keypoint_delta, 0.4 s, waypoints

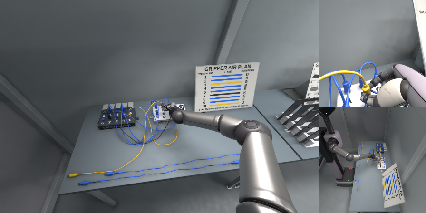R 29 580 550, -63 66 41, 56 2 83, 3, tips 12 28 104, 14 51 106, 5 37 55, -9 36 48. Base. Camera 678, 0 72 70, 100 0 0

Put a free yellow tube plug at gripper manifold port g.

R507523496488480509483480502t501506498i501494498m500500500r500500500 B500500500
